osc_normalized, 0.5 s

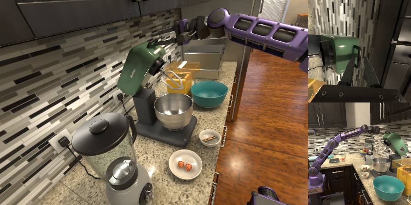R 799 -151 501, 99 1 -13, 13 -1 99, 26. Camera 482 400 601, 48 -69 -54, -86 -48 -16

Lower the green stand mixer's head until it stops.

[0.003, 0.000, -0.001, 0.000, 0.000, 0.000, 0.92]
